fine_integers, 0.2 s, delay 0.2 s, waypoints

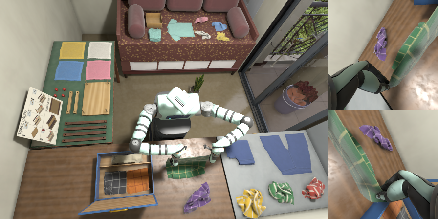R 456 -81 204, -35 -26 -90, 92 7 -38, 0, tips 12 33 105, 17 39 104, 3 40 106. L 457 220 202, -37 14 -92, -92 7 38, 0, tips 9 -34 104, 16 -40 105, 3 -40 106. Base. Camera 714 -291 1580, -44 13 -89, 10 99 9
45614,-8064,20370,-19725,-22263,6669,0,1240,3298,10525,1729,3939,10450,309,3952,10564,45651,22022,20171,19558,-21579,-5355,0,867,-3360,10449,1572,-4032,10475,305,-3979,10622,0,0,0

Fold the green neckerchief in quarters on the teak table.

42040,-8061,17585,-19374,-22007,7020,0,1479,5320,9679,1626,2886,9945,419,3301,10230,42097,22054,17294,19316,-21366,-5674,0,1408,-5137,9758,1600,-2967,9963,407,-3260,10212,0,76,3
